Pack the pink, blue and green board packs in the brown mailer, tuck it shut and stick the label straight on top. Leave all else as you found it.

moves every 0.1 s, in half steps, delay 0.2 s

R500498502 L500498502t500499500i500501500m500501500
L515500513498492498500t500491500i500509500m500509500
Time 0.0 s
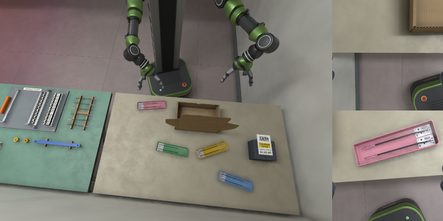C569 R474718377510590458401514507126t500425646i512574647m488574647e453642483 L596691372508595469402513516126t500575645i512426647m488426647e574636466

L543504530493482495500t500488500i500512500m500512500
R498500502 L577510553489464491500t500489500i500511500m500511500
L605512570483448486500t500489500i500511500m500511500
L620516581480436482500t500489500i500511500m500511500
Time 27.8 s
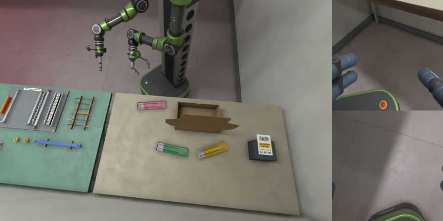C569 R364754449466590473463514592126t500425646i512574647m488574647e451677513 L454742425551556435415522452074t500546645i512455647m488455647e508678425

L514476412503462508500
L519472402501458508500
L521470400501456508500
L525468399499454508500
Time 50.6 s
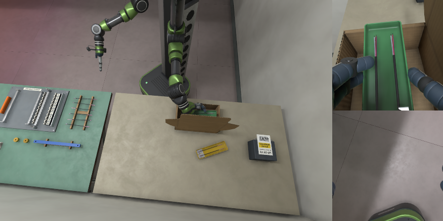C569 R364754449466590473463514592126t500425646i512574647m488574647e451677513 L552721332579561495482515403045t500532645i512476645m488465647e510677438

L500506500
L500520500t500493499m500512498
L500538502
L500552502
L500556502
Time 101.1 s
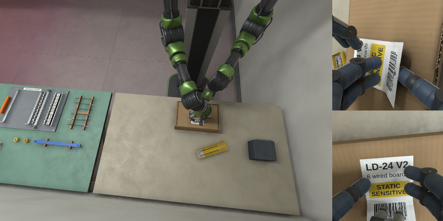C569 R546720327500600495400501507040t500471645i512528647m488528646e505650413 L548722343471580448504556583015t500517645i512485646m488484647e609653430

R501530508
R501528506
R500524504
R500518502
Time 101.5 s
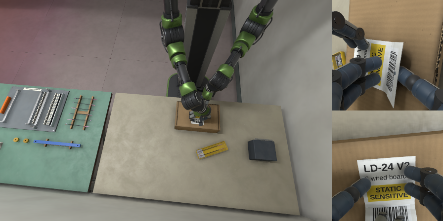C569 R546724327500600496400500507040t500471645i512528647m488528646e505650412 L548722343471580448504556583015t500517645i512485646m488484647e609653430

R500514502 L500498504
L501498506
Ri500499500 L501498510
L502496516
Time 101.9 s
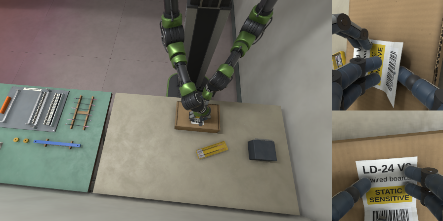C569 R546725327500600495400500508040t500471645i512529646m488528646e505649412 L548722343471580447504556583015t500517646i512485646m488484647e609653430

Rm500500501 L502496522
Rt500504500i500497500m500498501 L501494528
Rt500507499i500495500m500495500 L501492532
Ri500494499 L503490534
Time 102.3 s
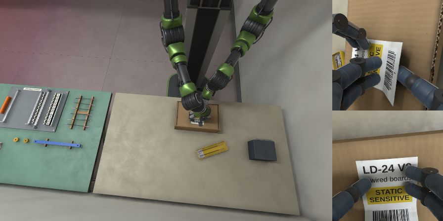C569 R546725327500600496400500508040t500471645i512529646m488529646e505649412 L548722345472580447504556583015t500517646i512485646m488484647e609653431

R498514504t500504499 L502492526t500501499
Rt500499500i500499500
Rt500497501i500502501m500501501
Rm500502501
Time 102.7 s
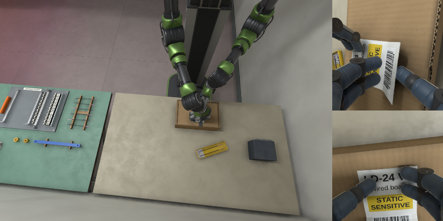C569 R547725327500600496400500507029t500477644i512523645m488523645e505649412 L548722348471580447504556583015t500517646i512485646m488484647e611653433

Rt500496501i500503501
Rm500503502
R498514502t500495502i500504502m500504502 Lt500500499
R498518502
R498520502
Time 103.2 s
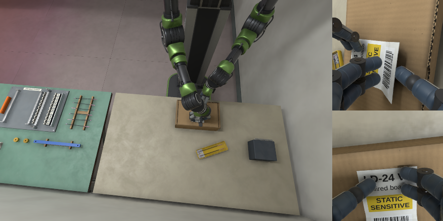C569 R546725327500600496400501507029t500477643i512523645m488523645e505649412 L548722349471580447504556583016t500517646i512485646m488484647e612653434

R498522502i500504501
L500502500t500500501
L500502504
L501502508
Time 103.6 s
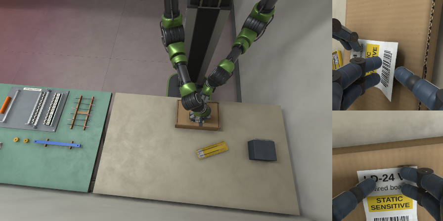C569 R547725327500600495400501507029t500477644i512523645m488523645e506649411 L548721350471580447505556583015t500517645i512485646m488484647e612653434

L501502514
L502502516
L502502516
L499500514
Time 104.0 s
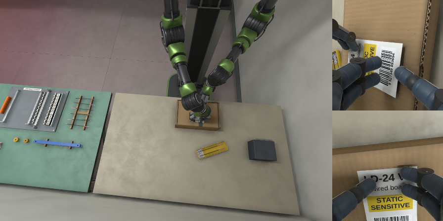C569 R547725327500600495400501507029t500477644i512523645m488524645e506649411 L548721351471580447505556583016t500517646i512485646m488484647e613653435

hold
hold
L500500498
hold
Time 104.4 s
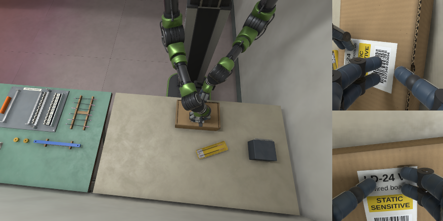C569 R547725327500600495400501507029t500477644i512523645m488524645e506649411 L548722354471580447505556583015t500517646i512485646m488484647e614652436

hold
hold
hold
L500502496
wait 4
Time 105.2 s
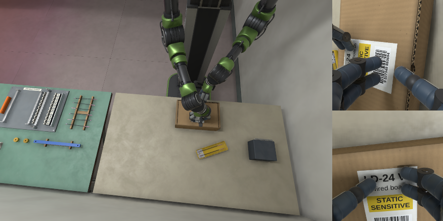C569 R547725327500600495400501507029t500477644i512523645m488524645e506649411 L548722353471580447504556583015t500517646i512485646m488484647e614653436

R499512506500498500500 L507494511494500501500
R499504506500496500500 L514486523490500501500
R499502506 L533470531482500502500
R501502508 L551452531474500500500
R501502514t500496501i500503501 L569434524470500501500
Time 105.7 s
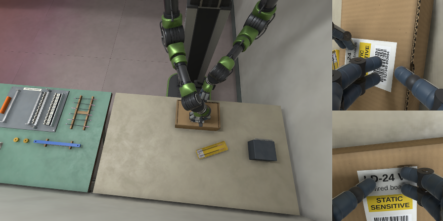C569 R546725327500600495400501506031t500476644i512524645m488524645e505649411 L550720355471578445504559581015t500517646i512485646m488484647e617652441

R500504524 L578422513470500501500
R501504534 L584418500470500503500
R500506540 L584420496470500501500
R500506546 L572430495474500500500
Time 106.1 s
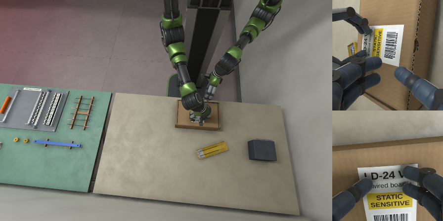C569 R547725329500600495400501506037t500472645i512527646m488526646e505650414 L561709358470568433504571571015t500517646i512485646m488484647e626648455

R501506548 L556446497480500500500
R501506550 L534466499
R501506548 L516484500492498501500
R501506548 L504494502496498500500
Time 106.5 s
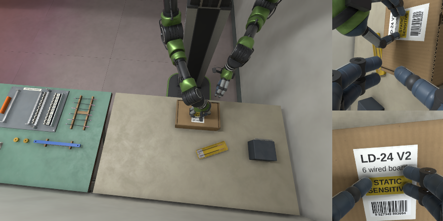C569 R547725335500600495400501506037t500472645i512527646m488526646e503651421 L572698357469558425504580560015t500517646i512485646m488484647e626644466

R501506548
R502506542
R501506534
R500506524
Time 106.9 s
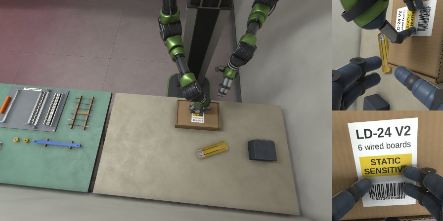C569 R547725342500600495400501506037t500472645i512527646m488526646e502652425 L574697357470557423503581559015t500517646i512485646m488484647e626643467

hold
hold
hold
hold
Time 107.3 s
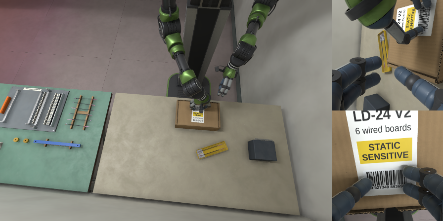C569 R548725346500600495400501506037t500472645i512527646m488526646e501653429 L574697357470557423503581559015t500517646i512485646m488484647e626643467

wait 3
L498498504
hold
hold
L500500502
hold
hold
Rt500509498i500494499m500495499
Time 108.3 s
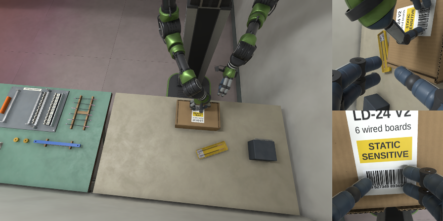C569 R548725346500600495400501506037t500472645i512527646m488526646e501653429 L574697357470557423503581559015t500517646i512485646m488484647e626643467

Rt500518494i500486496m500488497
Rt500527489i500479493m500480494
R500504502500500500500t500524489i500480493m500480493
Rt500516493i500485495m500485495
Rt500509498i500490498m500490498
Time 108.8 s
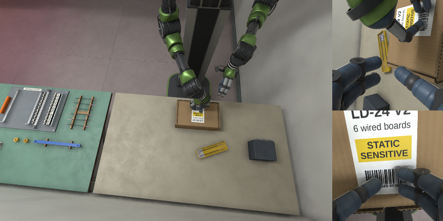C569 R548726346500600495400500506011t500488640i512515643m488516643e501653429 L574697357470557423503581559015t500517646i512485646m488484647e626643467

Rt500485511i500509507m500509507
Rt500488510i500506506m500506506
Rt500488507i500506504m500506504
Rt500505498i500496499m500497499
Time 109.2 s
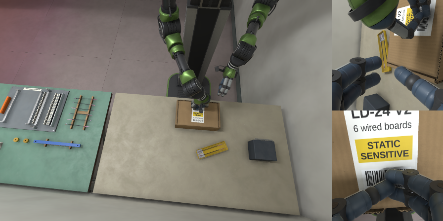C569 R548726346500600495400500506000t500498638i512506642m488507642e501653429 L574697357470557423503581559015t500517646i512485646m488484647e626643467

Rt500516492i500487495m500488495
hold
R498500496t500509496i500492497m500492497
R497498488t500490505i500506503m500506503
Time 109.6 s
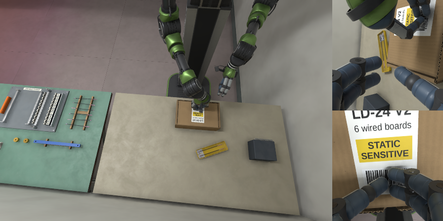C569 R548726346500600495400500506000t500496642i512506644m488507644e501653429 L574697357470557423503581559015t500517646i512485646m488484647e626643467

R498498474
R497498464m500506503
R496500456i500505502
R495500452t500495502m500503502
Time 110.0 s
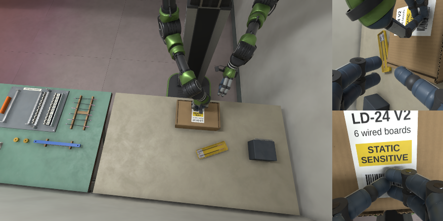C569 R547725344500600495400500506000t500493643i512507645m488507645e502652427 L574697357470557423503581559015t500517646i512485646m488484647e626643467

R495500450i500503501m500503502
R497500448t500496502i500503501m500503502
R497496452i500502501
R496488460i500500501
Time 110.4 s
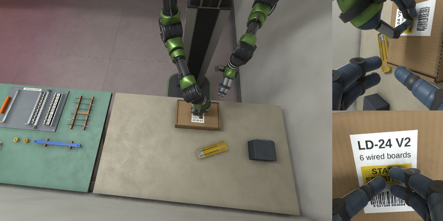C569 R547725336500600496400501506005t500488645i512511647m488510646e504651418 L574697357470557423503581559015t500517646i512485646m488484647e626643467

R497480472i500499500m500502501
R498474482t500500499m500501500
R499478492t500502499m500499499
R498486498
